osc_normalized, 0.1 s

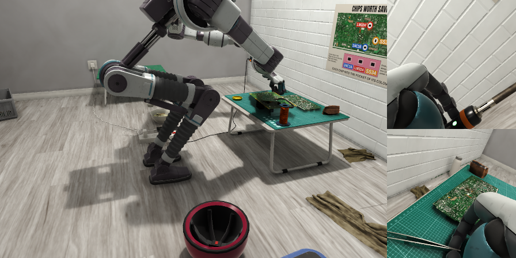R 812 187 284, 22 -2 -98, 17 -98 6, 0, tips 24 46 133, 28 66 135, 9 54 89. L 844 549 425, 23 30 -92, -97 -2 -25, 17, tips 22 -39 154, 32 -76 153, 5 -76 151. Base. Camera -276 -1387 843, 28 87 -39, 95 -31 -2

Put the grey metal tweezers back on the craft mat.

[-0.002, 0.001, -0.009, 0.000, 0.000, 0.000, 0.99, 0.000, 0.000, 0.000, 0.000, 0.000, 0.000, 0.000, 0.000, 0.000, 0.000, 0.000, 0.000, 0.000, 0.000, 0.000, 0.96, 0.000, 0.000, 0.000, 0.000, 0.000, 0.000, 0.000, 0.000, 0.000, 0.000, 0.000, 0.000]
